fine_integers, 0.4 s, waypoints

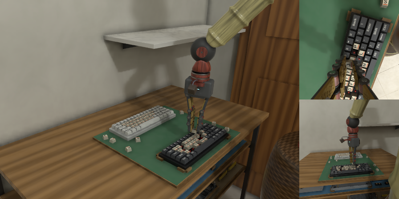R 387 262 79, 1 0 -100, -88 -47 -1, 14. Camera -173 912 512, 73 -57 -37, -61 -79 2
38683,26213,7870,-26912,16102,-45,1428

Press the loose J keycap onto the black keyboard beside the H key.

35959,26564,7051,-24064,20158,54,1102
